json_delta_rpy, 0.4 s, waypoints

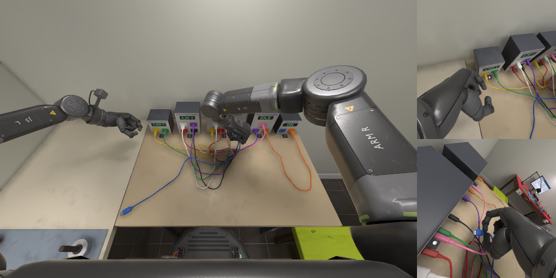R 471 -127 875, -8 -5 -100, -7 -100 6, 0, tips 16 38 107, 25 50 108, 7 45 62, -10 43 56, -22 42 51. L 481 287 912, -29 -61 -74, -94 3 34, 8, tips 18 -30 107, 18 -64 108, 7 -43 74, -10 -40 66, -21 -39 59. Base. Head 0 50. Camera 86 2 1384, 61 0 -79, 0 -100 0

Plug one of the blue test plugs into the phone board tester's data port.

{"right": {"position": {"x": -14.2, "y": 0.1, "z": 2.8}, "rotation": {"roll": 0.0, "pitch": 0.4, "yaw": -0.1}, "thumb": {"thumb_x": 2.2, "thumb_y": 7.4, "thumb_z": -4.3}, "index": {"index_x": -4.4, "index_y": -6.3, "index_z": -4.7}, "middle": {"middle_x": 0.0, "middle_y": -0.4, "middle_z": 0.3}, "ring": {"ring_x": -0.1, "ring_y": -0.4, "ring_z": 0.5}, "little": {"little_x": 0.6, "little_y": 0.2, "little_z": 0.7}}, "left": {"position": {"x": 0.6, "y": 0.1, "z": -0.5}, "thumb": {"thumb_x": -0.3, "thumb_y": 0.8, "thumb_z": -0.1}, "index": {"index_x": -0.6, "index_y": -0.6, "index_z": -0.1}, "middle": {"middle_x": 0.0, "middle_y": -0.1, "middle_z": -0.5}, "ring": {"ring_x": 0.0, "ring_y": 0.0, "ring_z": -0.3}, "little": {"little_x": 0.3, "little_y": 0.0, "little_z": 0.1}}, "base": {"forward": -0.1, "left": 0.0, "turn_left": 0.0}}
